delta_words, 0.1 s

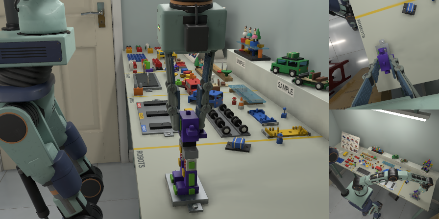R 37 204 579, -1 99 14, 99 -1 13, 29. Base. Camera 349, 0 32 95, 100 1 0

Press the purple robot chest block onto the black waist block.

R down 7 tipaway 0 close 11 B500500500
